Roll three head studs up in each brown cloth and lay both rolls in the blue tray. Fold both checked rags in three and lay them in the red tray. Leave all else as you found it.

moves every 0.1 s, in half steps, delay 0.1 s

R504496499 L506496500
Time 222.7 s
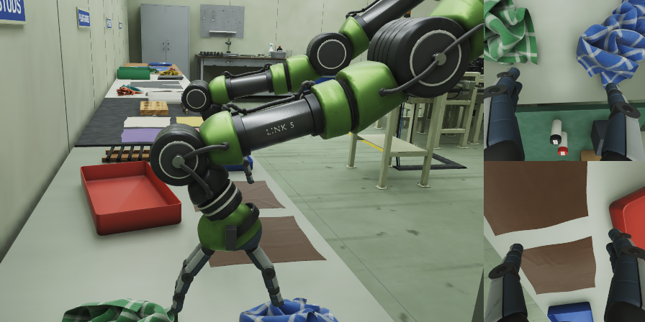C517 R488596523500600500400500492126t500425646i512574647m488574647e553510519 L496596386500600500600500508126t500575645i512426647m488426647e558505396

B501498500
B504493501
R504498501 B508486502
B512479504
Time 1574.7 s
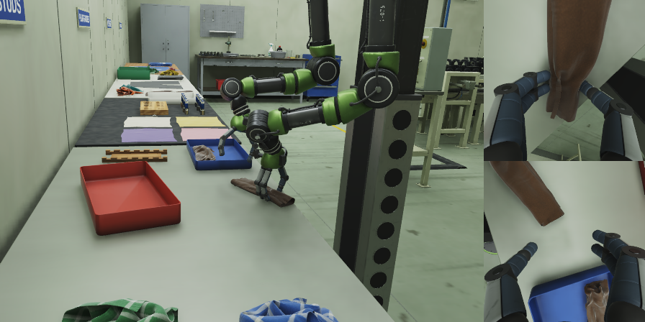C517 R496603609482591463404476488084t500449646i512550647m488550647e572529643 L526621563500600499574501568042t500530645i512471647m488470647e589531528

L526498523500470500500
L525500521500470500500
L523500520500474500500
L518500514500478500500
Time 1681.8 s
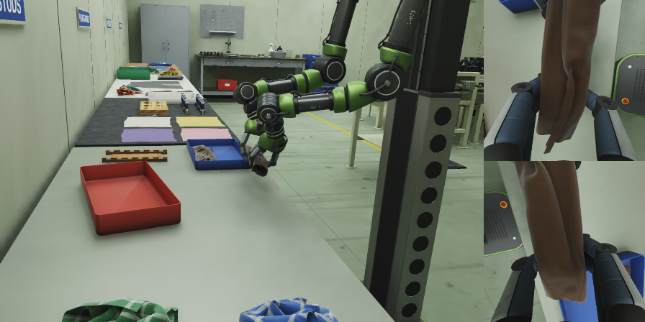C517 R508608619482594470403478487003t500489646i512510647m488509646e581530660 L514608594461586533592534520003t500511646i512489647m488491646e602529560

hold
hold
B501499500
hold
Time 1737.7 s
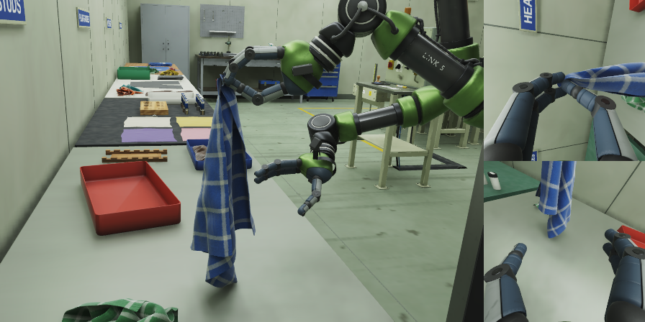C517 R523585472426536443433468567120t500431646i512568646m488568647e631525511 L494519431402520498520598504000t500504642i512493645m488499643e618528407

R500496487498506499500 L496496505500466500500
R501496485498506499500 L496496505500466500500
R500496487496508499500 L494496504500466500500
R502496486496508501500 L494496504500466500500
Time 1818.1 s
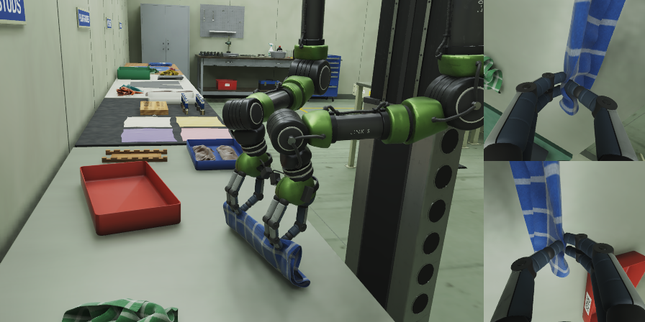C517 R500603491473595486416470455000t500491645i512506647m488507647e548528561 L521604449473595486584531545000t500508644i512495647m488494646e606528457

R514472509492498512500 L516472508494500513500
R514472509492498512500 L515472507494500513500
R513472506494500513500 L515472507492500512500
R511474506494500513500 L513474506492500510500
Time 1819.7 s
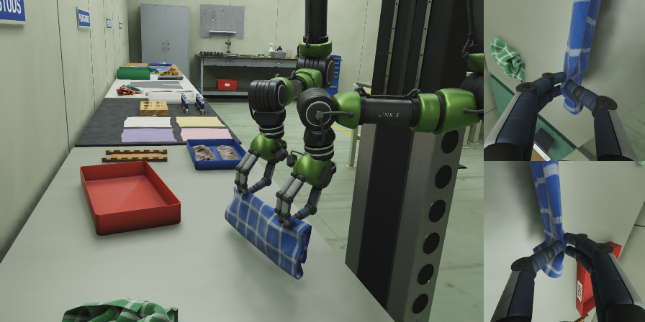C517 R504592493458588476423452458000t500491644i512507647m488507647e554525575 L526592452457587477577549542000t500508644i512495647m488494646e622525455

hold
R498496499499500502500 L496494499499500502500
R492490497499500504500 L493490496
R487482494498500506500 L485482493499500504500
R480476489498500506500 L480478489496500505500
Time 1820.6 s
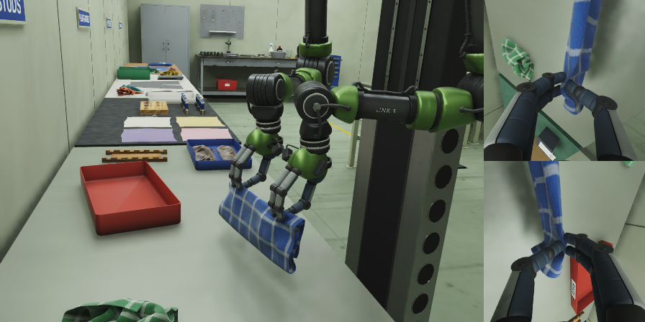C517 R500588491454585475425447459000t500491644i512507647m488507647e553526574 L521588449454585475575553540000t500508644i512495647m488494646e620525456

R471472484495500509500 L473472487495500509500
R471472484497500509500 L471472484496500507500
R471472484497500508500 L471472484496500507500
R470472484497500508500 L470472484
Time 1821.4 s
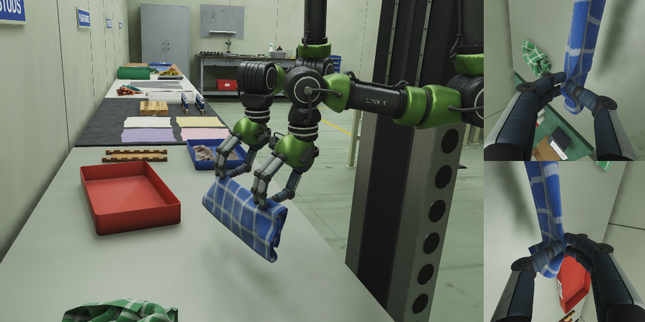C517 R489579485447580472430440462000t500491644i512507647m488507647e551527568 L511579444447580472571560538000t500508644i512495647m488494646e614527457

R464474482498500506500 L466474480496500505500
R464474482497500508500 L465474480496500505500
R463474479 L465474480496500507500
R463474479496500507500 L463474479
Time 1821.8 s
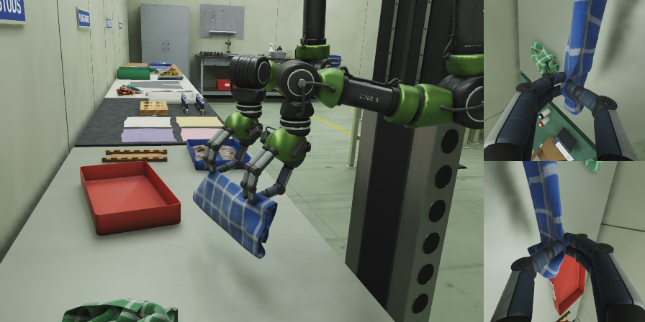C517 R484575483445578471431438462000t500491644i512507647m488507647e550528565 L506575441446579471569562537000t500508644i512495647m488494646e610527457

R461474479 L463474479496500507500
R461474479496500505500 L463476479
R466478482498500506500 L468478483496500505500
R473482485 L475484487
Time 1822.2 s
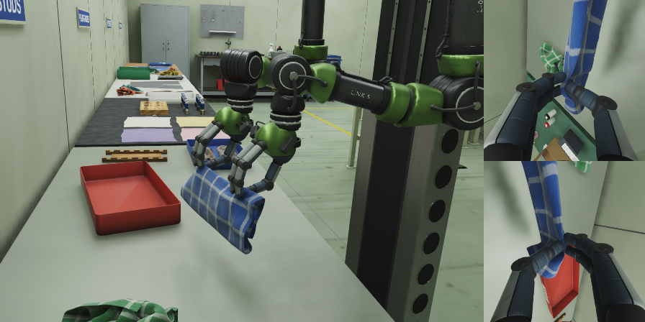C517 R478571479443576469433435464000t500491644i512507647m488507647e547528560 L500571438443576469567565536000t500508644i512495647m488494646e605528457

R484490492 L484488492
L493494496499500502500
hold
L502498501
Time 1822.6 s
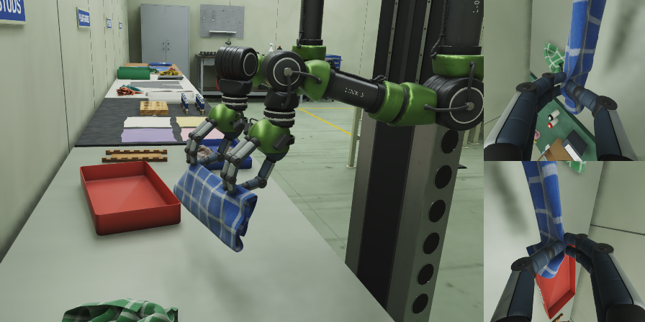C517 R475570478442575469434434464000t500491644i512507647m488507647e545529557 L497570436442575469566566536000t500508644i512495647m488494646e602528457

hold
R502498501
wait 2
B500498500
B500492499
B499483499
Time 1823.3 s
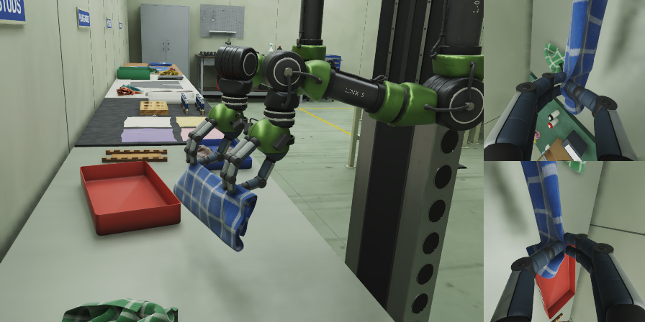C517 R474570478442575469434434464000t500491644i512507647m488507647e545529558 L497570436442575469566566536000t500508644i512495647m488494646e602528457

B498473498
B498464497
B498456496
B498449496
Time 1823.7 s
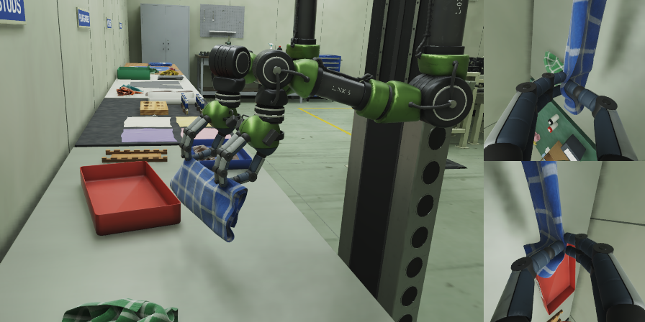C517 R469570489442575470434434464000t500491644i512507647m488507647e541529567 L491570448442575469566566535000t500508644i512495647m488494646e598528466

B497444496
B497439496
B497436495
B497433495
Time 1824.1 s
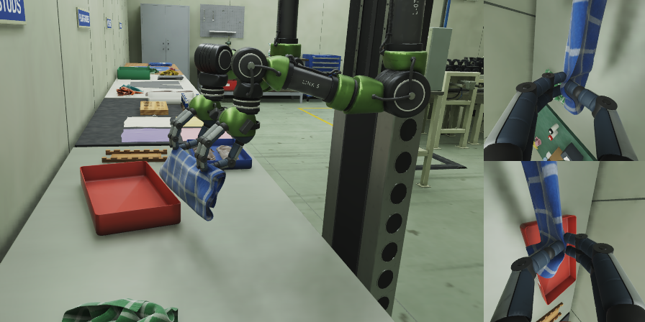C517 R458570513441575471433434465000t500491644i512507647m488507647e532529588 L479570471441575470567566534000t500508644i512495647m488494646e587528487

B496432494
B496432494
B496435495
B497438495
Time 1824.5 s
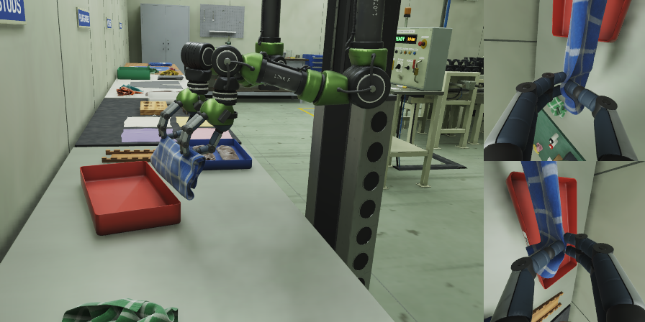C517 R446570541441575471433434466000t500491644i512507647m488507647e521529615 L466570499441575471568566533000t500508644i512495647m488494646e574528512

B497442495
B497447496
B498453497
B498461497
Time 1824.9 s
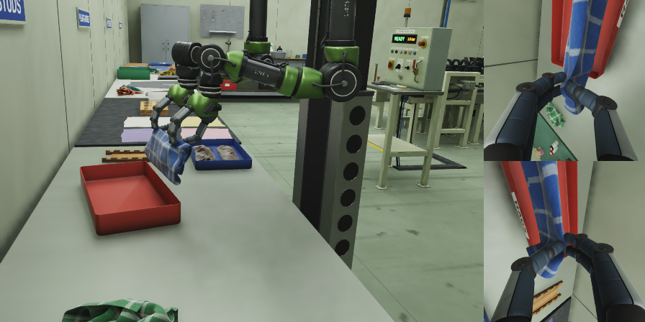C517 R436570565441575472432434467000t500491644i512507647m488507647e511529638 L456570522441575471568566532000t500508644i512495647m488494646e564528535

B498469497
B499478498
B500487499
hold
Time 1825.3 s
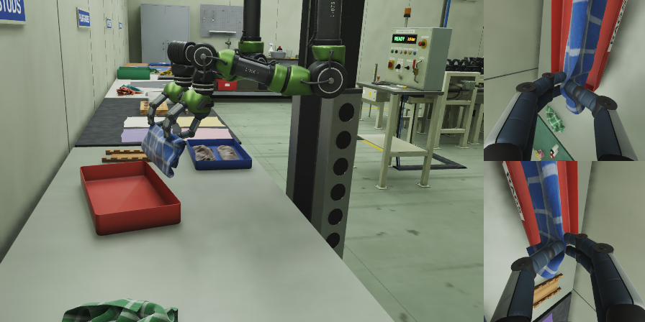C517 R431570577440575472432434468000t500491644i512507647m488507647e506529651 L451570534440575472568566532000t500508644i512495647m488494646e558528548

hold
hold
hold
hold
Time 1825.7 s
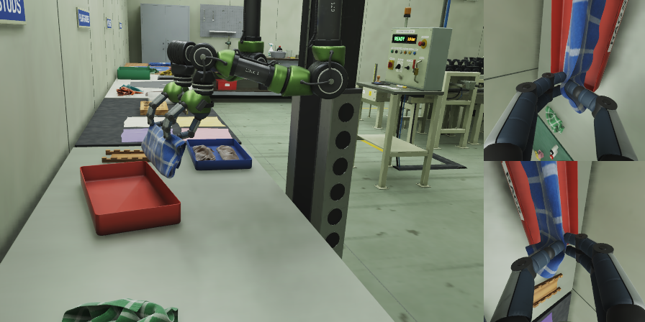C517 R431570576440575473432434467000t500491644i512507647m488507647e506529652 L451570533440575472568566532000t500508644i512495647m488494646e557528549

hold
hold
hold
hold
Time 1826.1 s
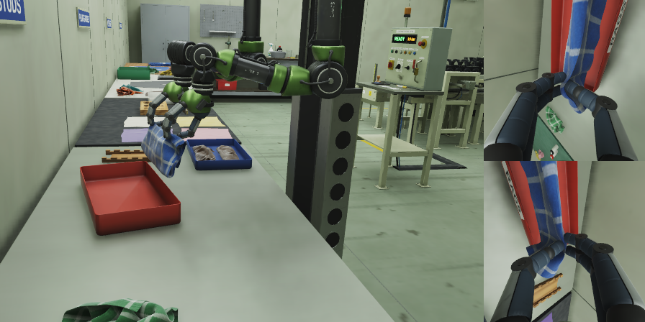C517 R431570577440575473432434467000t500491644i512507647m488507647e506529652 L450570534440575472568566532000t500508644i512495647m488494646e557528549

hold
R495498496 L497498497
R487498494 L487498494
R476498490 L477498488
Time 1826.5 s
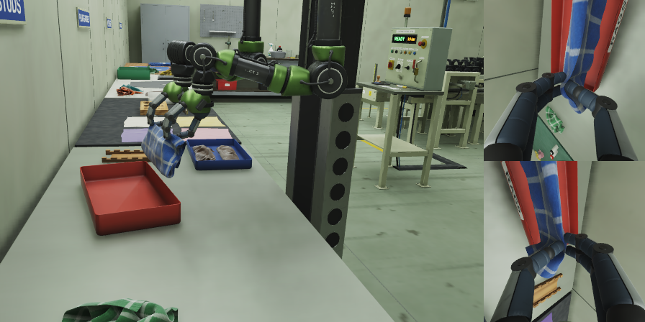C517 R430570576440575473432434467000t500491644i512507647m488507647e506529652 L450570534440575472568566532000t500508644i512495647m488494646e557528549

R467500485501500498500 L468500483501500498500
R460498481 L460498481
R457500477499500497500 L459498478
R457498477 L459498478501498498500
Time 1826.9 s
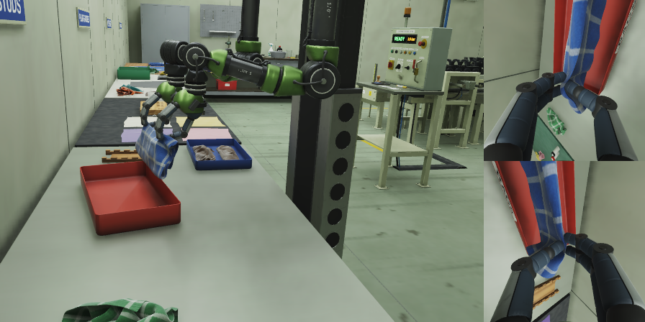C517 R425570574441576473431435467000t500491644i512507647m488507647e503529648 L445570531441576472569565532000t500508644i512495647m488494646e552529549

R459498478 L461498479
R466498482501500498500 L466498482
R473498487 L473498487
R484498492 L484498492
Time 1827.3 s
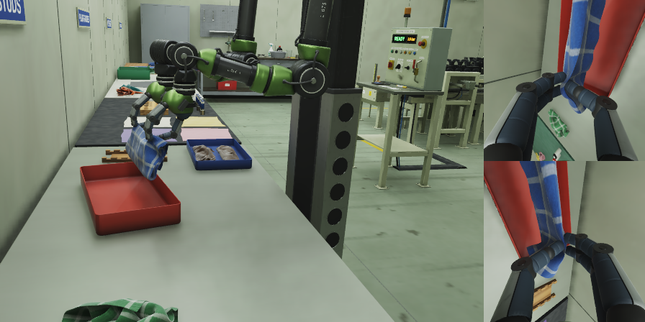C517 R419570570442576472431436467000t500491644i512507647m488507647e498529643 L439570528442576472569565533000t500508644i512495647m488494646e545529548

hold
hold
hold
L502498501
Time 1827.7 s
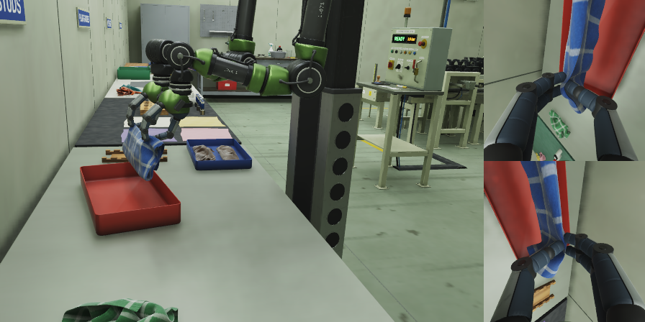C517 R417570570442577473431436467000t500491644i512507647m488507647e496528641 L437570527442576472569565533000t500508644i512495647m488494646e542528547

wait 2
R502500501 L502500501
R502508501e500510500 L502508501e498510499
R502524501e500526500 L502524501e498524499
R502544501e500542500 L502544501e498542499
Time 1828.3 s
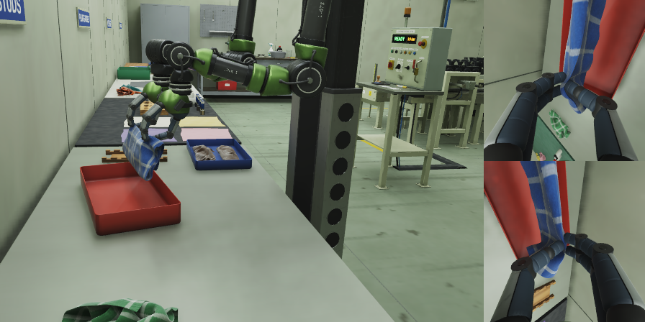C517 R417570570442577473431436467000t500491644i512507647m488507647e496529641 L437570527442576472569565533000t500508644i512495647m488494646e542530547

R502560501e500552500 L502560501e498552499
R502566501e500556500 L502566501e500556500
R502562501e500558500 L502562501e500556500
R501558503e500558500 L502558501e498558499
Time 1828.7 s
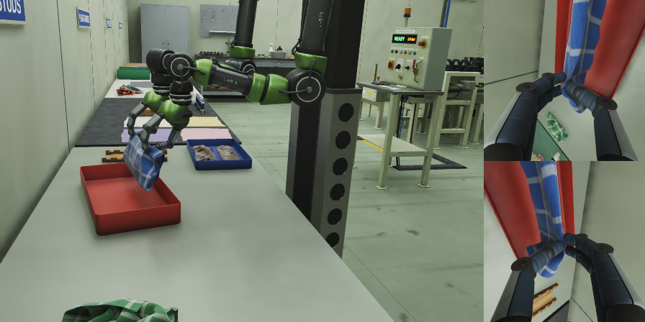C517 R417578569442577473431436467000t500491644i512507647m488507647e496535641 L437578527442576472569565533000t500508644i512495647m488494646e542536547

R501556503e500558500 L502554501e498558499
R501546503e498558499 L502546501e496558499
R502530501e498546499 L502530501e496546499
R502514501
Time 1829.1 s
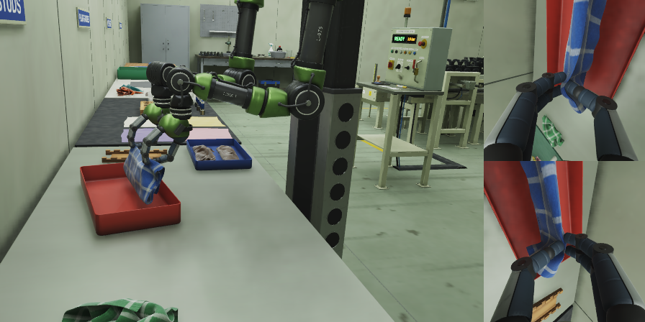C517 R417588570442577473431436467000t500491644i512507647m488507647e496546641 L437588527442576472569565533000t500508644i512495647m488494646e542547547

hold
hold
hold
hold
hold
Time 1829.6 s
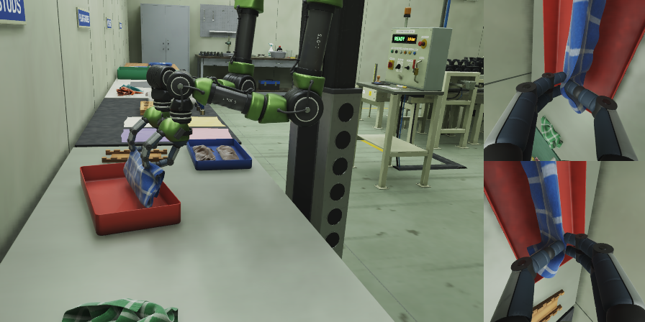C517 R417589570442577473431436467000t500491644i512507647m488507647e496548641 L437589527442576472569565533000t500508644i512495647m488494646e542548547

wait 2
R502502501 L502502501501500498500
R502506501501500498500 L502506501501500496500
R500512500502500494500 L500512500504500495500
R498514499503500492500 L501516498504500493500
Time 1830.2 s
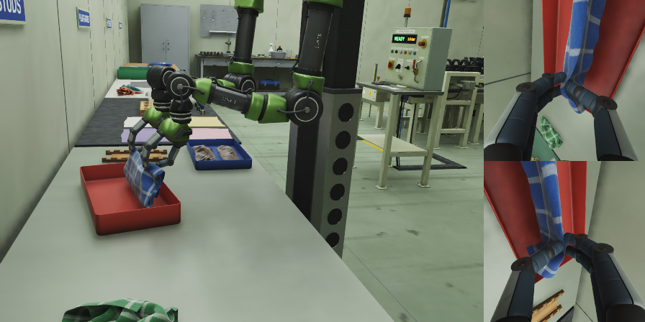C517 R417590570442577473430436467000t500491644i512507647m488507647e496548641 L437589527442577472569564533000t500508644i512495647m488494646e542548547

R497516497503500491500 L499518497505500491500
R497518497505500491500 L497518497505500491500
R496518494505500491500 L496518494503500491500
R494520494505500491500 L496518494503500491500
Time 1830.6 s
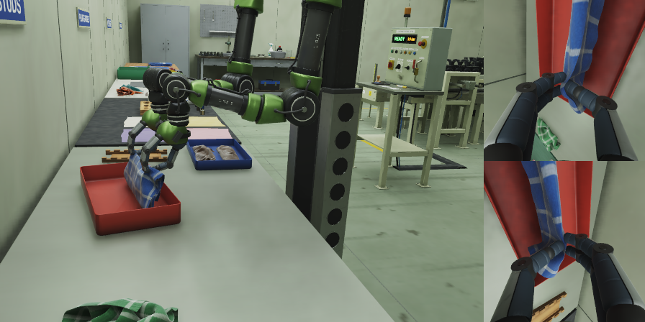C517 R416593569446580474427440466000t500491644i512507647m488507647e493547639 L437593527446580474572560535000t500508644i512495647m488494646e538548547

R490518492503500491500 L492518493505500491500
R486516491503500491500 L488518492506500489500
R480516489503500491500 L480518489506500489500
R471516486505500491500 L471516486506500489500
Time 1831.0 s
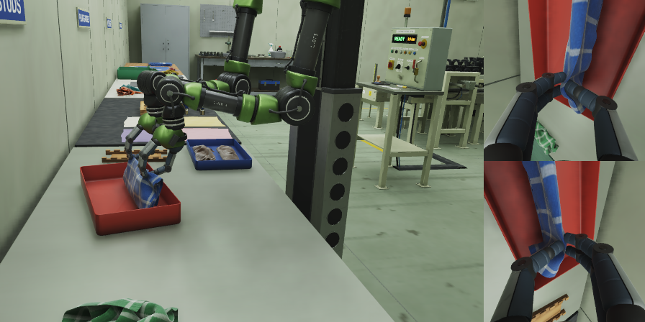C517 R415596568450583476424445465000t500491644i512507647m488507647e489547635 L435596525451584476575555536000t500508644i512495647m488494646e533547546

R465518484506500489500 L465516484506500489500
R461518483506500489500 L461518483505500491500
R461520483506500489500 L462520481503500491500
R463522484505500491500 L464522482503500491500
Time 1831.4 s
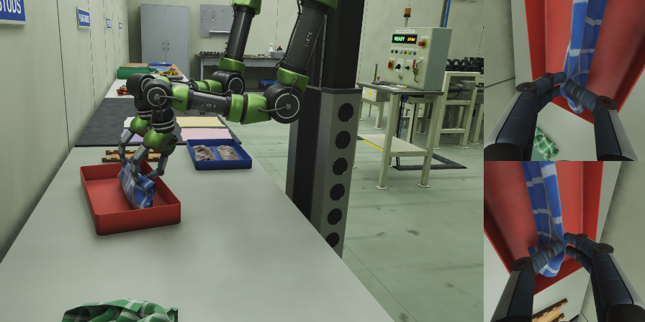C517 R410598566455586478422450463000t500491644i512507647m488507647e484545631 L430598523455587479578550537000t500508644i512495647m488494646e527545544

R466524482503500491500 L466524482504500489500
R466526482503500491500 L466526482506500489500
R467526485504500489500 L467528485506500489500
R467528485506500489500 L467528485505500491500
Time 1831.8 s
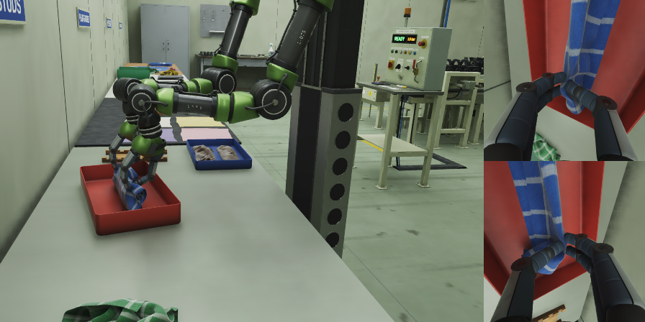C517 R404603562460589480419455462000t500491644i512507647m488507647e475541624 L424603520461590481581544539000t500508644i512495647m488494646e515542541

R468528487506500489500 L469528486505500491500
R473528487505500491500 L473528487505500491500
R477528488505500491500 L475528487506500489500
R478528489505500491500 L478528489506500489500
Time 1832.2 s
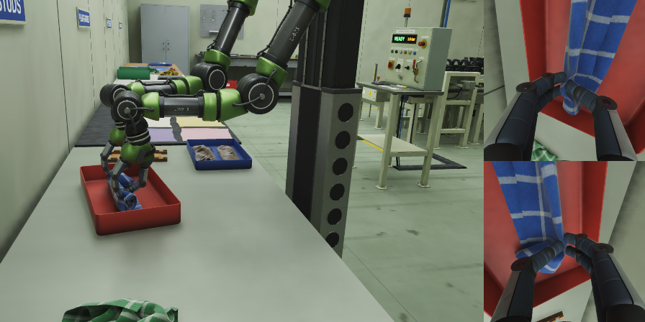C517 R399607560465592483417461461000t500491644i512507647m488507647e469538619 L419607518465592483583539540000t500508644i512495647m488494646e509538539

R480526491504500489500 L480526491504500489500
R482524492503500491500 L484524492503500491500
R485522495503500491500 L485522493503500492500
R489520496504500493500 L489520494504500493500
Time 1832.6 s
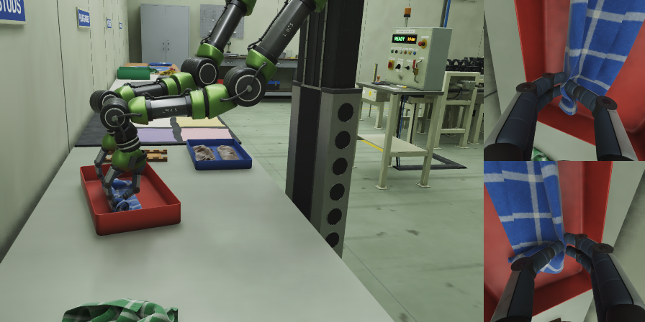C517 R395612558470594485415467460000t500491644i512507647m488507647e461531613 L416612516471595486585533541000t500508644i512495647m488494646e498532536

R491518497504500493500 L491518495504500495500
R492516497 L495516496504500495500
R494512498502500494500 L496512499502500494500
R498508499 L498508499
